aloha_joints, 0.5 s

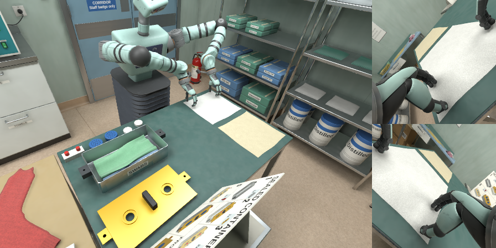R joints 117 25 -100 108 -147 89 -89, 471 61 858, 2 0 -100, 100 -1 2, 46, tips 12 10 104, 18 69 105, 3 69 105. L joints 111 87 -116 135 58 -61 109, 473 256 859, 1 0 -100, -100 1 -1, 46, tips 12 -10 105, 18 -69 105, 3 -69 105. Torso joints 171. Base. Camera 1172 -620 1517, -56 52 -65, 64 76 6
[1.930, 1.517, -2.017, 2.349, 1.005, -1.067, 1.900, 0.57, 0.012, -0.010, 0.105, 0.018, -0.069, 0.105, 0.003, -0.069, 0.105, 2.036, 0.442, -1.747, 1.881, -2.565, 1.560, -1.555, 0.58, 0.012, 0.010, 0.104, 0.018, 0.069, 0.105, 0.003, 0.069, 0.105, 0.171, 0.000, 0.000, 0.000]

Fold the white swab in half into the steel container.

[1.917, 1.514, -2.017, 2.345, 0.990, -1.062, 1.905, 0.58, 0.013, -0.010, 0.105, 0.018, -0.069, 0.105, 0.004, -0.070, 0.105, 2.031, 0.438, -1.750, 1.878, -2.569, 1.558, -1.552, 0.58, 0.013, 0.009, 0.104, 0.018, 0.070, 0.105, 0.003, 0.069, 0.105, 0.171, 0.000, 0.000, 0.000]
